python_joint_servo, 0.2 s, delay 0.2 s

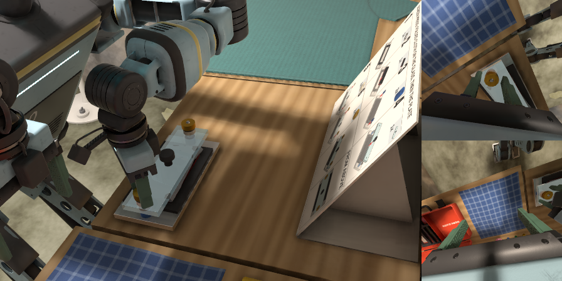R joints 135 63 -73 133 113 -106 74, 359 -261 192, 0 0 -100, 0 100 0, 110. L joints 126 4 -89 106 -88 91 -27, 378 -63 68, 0 0 -100, -77 64 0, 43. Torso joints 305. Camera 799 -549 635, -39 70 -60, 90 42 -9
right.servo_j([2.361, 1.094, -1.267, 2.318, 1.981, -1.852, 1.297])
right.gripper.move(0.110)
left.servo_j([2.192, 0.063, -1.550, 1.849, -1.529, 1.586, -0.479])
left.gripper.move(0.043)
torso.move(0.305)

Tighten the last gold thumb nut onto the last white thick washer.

right.servo_j([2.362, 1.094, -1.266, 2.317, 1.982, -1.853, 1.298])
left.servo_j([2.203, 0.064, -1.557, 1.849, -1.520, 1.575, 0.352])
